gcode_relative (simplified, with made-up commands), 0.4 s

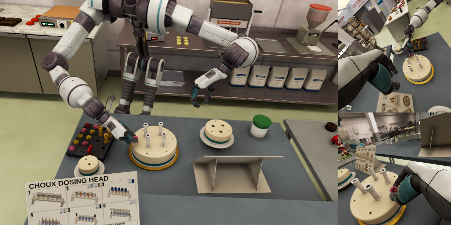R 596 271 116, -47 50 -73, 72 69 0, 8, tips 22 40 153, 23 80 155, 9 56 78. L 492 562 374, 0 0 -100, -71 71 0, 28, tips 21 -34 153, 30 -82 155, 6 -82 155. Base. Camera 1443 704 1021, -76 -23 -61, -35 93 8

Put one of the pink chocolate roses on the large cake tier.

T1 G91 G1 X0.0 Y0.0 Z-2.7 A0.0 B0.0 C0.0 S0.0
T2 G91 G1 X0.0 Y0.0 Z0.0 A0.0 B0.0 C0.0 S28.1
